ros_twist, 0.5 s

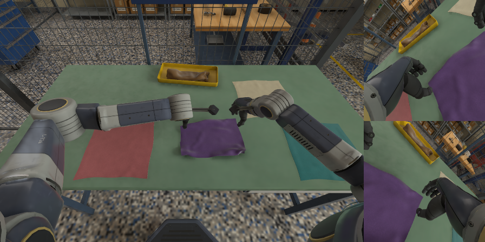R 541 -236 912, 2 0 -100, 99 12 2, 47, tips 15 16 124, 21 78 125, 4 78 125, -13 78 122, -27 80 109. L 529 -15 913, 2 0 -100, -100 4 -2, 47, tips 15 -16 124, 21 -78 126, 4 -78 126, -13 -78 122, -28 -80 109. Base. Head 0 52. Camera 109 -1 1450, 61 0 -79, 0 -100 0

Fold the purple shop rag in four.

right_twist: {linear: {x: 0.011, y: 0.007, z: -0.062}, angular: {x: 0.00, y: 0.01, z: 0.01}}
right_gripper: {position: 0.047}
right_thumb: {thumb_x: 0.000, thumb_y: 0.000, thumb_z: 0.000}
right_index: {index_x: 0.000, index_y: 0.000, index_z: 0.000}
right_middle: {middle_x: 0.000, middle_y: 0.000, middle_z: 0.000}
right_ring: {ring_x: 0.000, ring_y: 0.000, ring_z: 0.000}
right_little: {little_x: 0.000, little_y: 0.000, little_z: 0.000}
left_twist: {linear: {x: 0.002, y: -0.002, z: -0.058}, angular: {x: 0.00, y: 0.02, z: 0.04}}
left_gripper: {position: 0.047}
left_thumb: {thumb_x: 0.000, thumb_y: 0.000, thumb_z: 0.000}
left_index: {index_x: 0.000, index_y: 0.000, index_z: 0.000}
left_middle: {middle_x: 0.000, middle_y: 0.000, middle_z: 0.000}
left_ring: {ring_x: 0.000, ring_y: 0.000, ring_z: 0.000}
left_little: {little_x: 0.000, little_y: 0.000, little_z: 0.000}
cmd_vel: {linear: {x: 0.000, y: 0.000}, angular: {z: 0.000}}
head: {pan: 0.00, tilt: 0.00}
